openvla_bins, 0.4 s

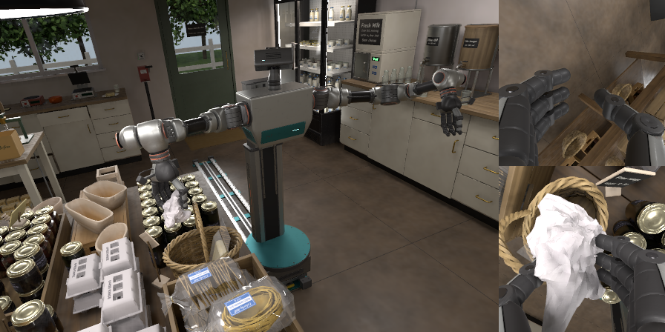R -244 119 997, 19 93 32, -82 -3 56, 53, tips 0 -48 145, 23 23 147, 0 22 147, -23 24 147. L 865 -149 1291, 10 98 -15, -22 -12 -97, 28, tips 0 24 145, 23 -22 146, 0 -22 146, -23 -22 147. Base. Camera 830, -8 -90 -44

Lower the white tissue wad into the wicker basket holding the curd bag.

146 180 137 150 143 109 77 128 128 128 128 128 128 128 128 128 128 128 128 128 128 128 128 128 128 58 128 128 128 128 128 128 128 128 128 128 128 128 128 128 128
